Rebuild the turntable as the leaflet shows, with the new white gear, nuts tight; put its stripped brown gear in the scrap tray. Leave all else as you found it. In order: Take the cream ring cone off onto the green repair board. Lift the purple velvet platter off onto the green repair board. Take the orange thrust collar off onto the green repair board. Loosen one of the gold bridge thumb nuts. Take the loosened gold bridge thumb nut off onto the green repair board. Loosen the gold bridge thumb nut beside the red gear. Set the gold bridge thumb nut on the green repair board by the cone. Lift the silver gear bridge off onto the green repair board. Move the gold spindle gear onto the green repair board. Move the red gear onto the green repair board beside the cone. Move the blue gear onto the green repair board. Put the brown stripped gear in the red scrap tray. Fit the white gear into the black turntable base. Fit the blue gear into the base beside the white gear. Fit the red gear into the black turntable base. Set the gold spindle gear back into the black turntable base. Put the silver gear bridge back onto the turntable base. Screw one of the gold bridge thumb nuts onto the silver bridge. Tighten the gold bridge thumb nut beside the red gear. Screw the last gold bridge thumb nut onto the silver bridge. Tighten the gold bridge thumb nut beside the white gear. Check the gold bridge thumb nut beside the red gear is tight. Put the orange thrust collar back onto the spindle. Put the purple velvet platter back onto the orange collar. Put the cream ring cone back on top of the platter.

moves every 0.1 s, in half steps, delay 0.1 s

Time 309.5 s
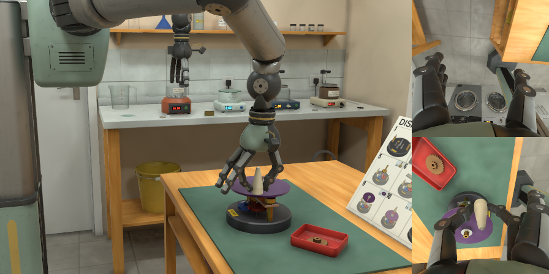C514 R530588492497600500404497472021t500481645i523587641m500519646r477586641e503486431 L476546668501600500528500404126t500576645i523426647m500426647r477426647e408441667

R515450569497500508500r500493503e540466576
R516470577497500510500e542460592
R516494573497500510500e538478592
R515510563497500508500e531500581
R509522547499500506500
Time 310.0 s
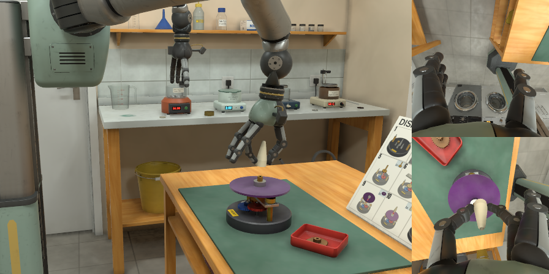C514 R534579512488599497405488473021t500481645i523584643m500519646r477578645e513478451 L477547668501600500528500404126t500576645i523426647m500426647r477426647e408441667

R505528528500500504500
R501526510
R498518500
R498510496
hold
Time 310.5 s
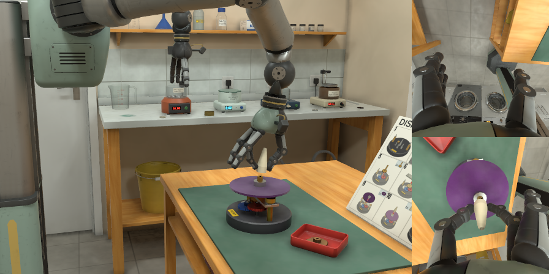C514 R535586517485599496405485473021t500481645i523584643m500519646r477578645e517481461 L477546668501600500528500404126t500576645i523426647m500426647r477426647e407441667

hold
hold
hold
R498500500494498501500
R500500500488498499500
R500502502486498500500
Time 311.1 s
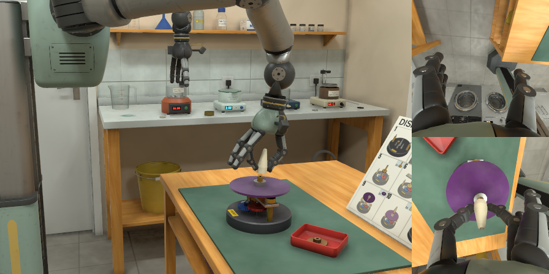C514 R536586518485599493405484472021t500481645i523584643m500519646r477578645e517481462 L477546668501600500528500404126t500576645i523426647m500426647r477426647e407441667

R498502502488498501500
R498504500
R498506498498500500500
R498508496
R498508496
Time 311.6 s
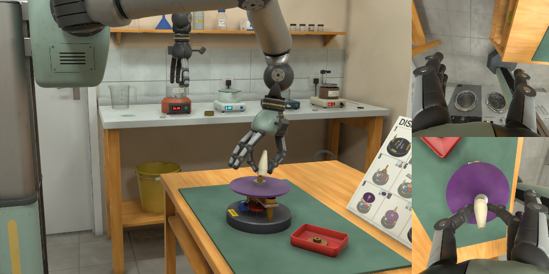C514 R536588518485598486406482473021t500481645i523584643m500519646r477578645e518482469 L477547668501600500528499404126t500576645i523426647m500426647r477426647e407441667

R494506497
R492502497
R492500497
R491500495500500498500
R489502495503500492500
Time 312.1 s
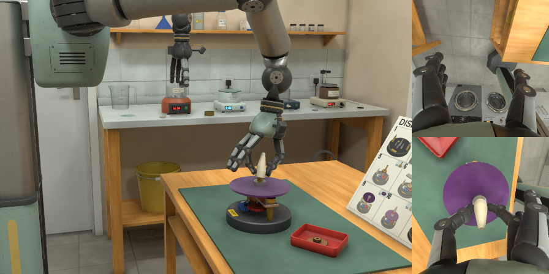C514 R534589518485598486405482473021t500481645i523584643m500519646r477578645e518483469 L477547668501600500528499404126t500576645i523426647m500426647r477426647e407441667

R492502497506500485500
R494502497506500481500
R496502496504500481500
R500504498503500488500
R502504500
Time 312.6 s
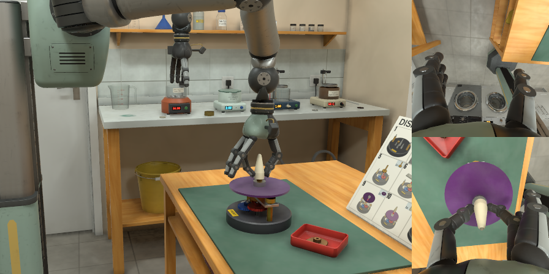C514 R534590517499599490404496472021t500481645i523584643m500519646r477578644e517482463 L476546668501600500528499404126t500576645i523426647m500426647r477426647e407441667

R502502500
hold
hold
hold
hold
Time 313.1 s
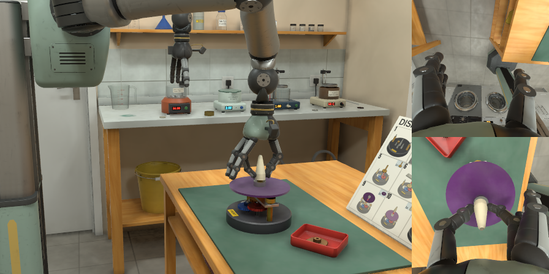C514 R534591517500599490404497472021t500481645i523584643m500519646r477578644e517483463 L477546668501600500528499404126t500576645i523426647m500426647r477426647e407441667

hold
R498504498
R498510498t500508497i500499500m500488496
R498506496t500503499m500496499
R500498498t500499500i500501500m500501500
Ri500501500
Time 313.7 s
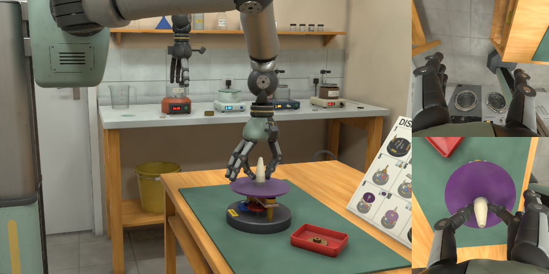C514 R534592517500600490404497472021t500481645i523583643m500519646r477578644e517484463 L477546668501600500528499404126t500576645i523426647m500426647r477426647e407441667

R498498498t500499500
Rt500499500m500500499
Rt500496500i500501499m500503500r500502499
Rt500491500i500507495m500507500r500509496
Ri500513491r500513493
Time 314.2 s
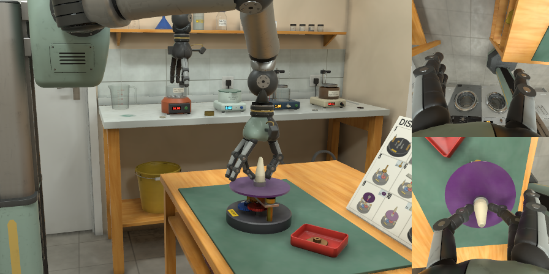C514 R534591517500599490404497472026t500478645i523584643m500522646r477578644e517483463 L477547668501600500528499404126t500576645i523426647m500426647r477426647e407441667

Rt500495500i500514490m500504500r500517490
Ri500512491r500515490
Rr500511492
R500500496i500505496r500506495
hold
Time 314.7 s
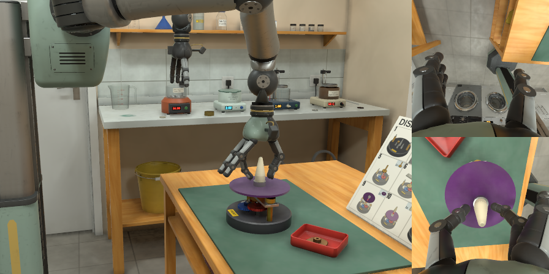C514 R534591517500600490404497472038t500471645i523600632m500527646r477599632e517483463 L477546668501600500528499404126t500576645i523426647m500426647r477426647e407441667

hold
Rr500502498
hold
R498490498
R498478498
R498462498
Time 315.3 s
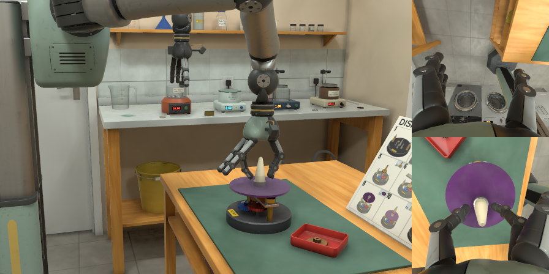C514 R534590517500599490404497472038t500471645i523603629m500527646r477601631e517483463 L477547668501600500528499404126t500576645i523426647m500426647r477426647e407441667

R498452496e496470496
R500444496t500496500m500504500e494462497
R498444498t500492500m500507500e494462499
R499442494t500489500m500510500e490452499
R500440486500502500500t500488500m500511500e487452489
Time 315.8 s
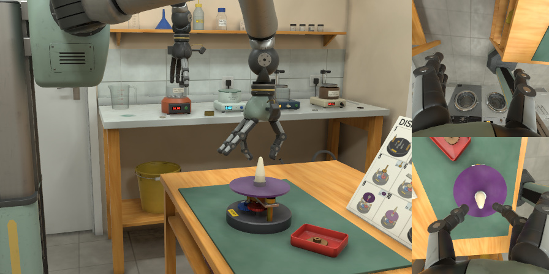C514 R534577517500600490404497472047t500467645i523603629m500532646r477601631e516475461 L477546668501600500528499404126t500576645i523426647m500426647r477426647e407441667

R501444470502508502500t500488500m500512500e483466470
R505452449504512502500t500487500m500512500
R506462429504514500500t500487500m500512500
R509474413504518500500t500490500m500509500
R510486402504520500500
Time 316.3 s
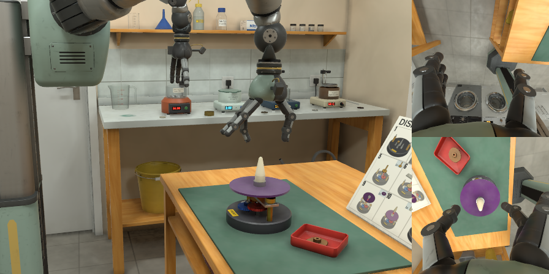C514 R536564505499600493402498482081t500450645i523603629m500549646r477601631e510466449 L477547668501600500528499404126t500576645i523426647m500426647r477426647e408441667

R511494400506522499500
R510502402506522499500e454516427
R508508411504520498500
R506512421502518498500
R505514435502514500500
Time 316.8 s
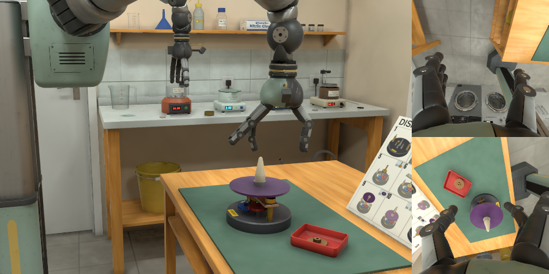C514 R539564479499600498400499501089t500446645i523603629m500552646r477601631e497470427 L477546667501600500528499404126t500576645i523426647m500426647r477426647e408441667

R505516449502510500500
R502516466502508498500
R500512480
hold
hold
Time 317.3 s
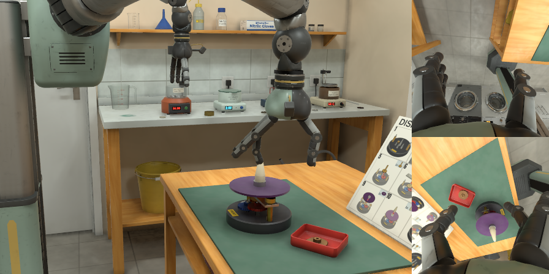C514 R540568469500600500400500509089t500446645i523603629m500552646r477601631e491475419 L477546667501600500528500404126t500576645i523426647m500426647r477426647e408441667

hold
hold
hold
R498498500
hold
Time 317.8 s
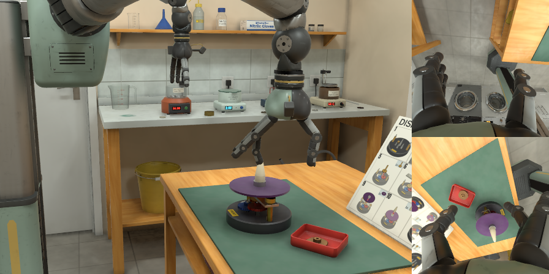C514 R540568469500600500400500509089t500446645i523603629m500552646r477601631e491475419 L477546668501600500528500404126t500576645i523426647m500426647r477426647e408441667

hold
hold
hold
hold
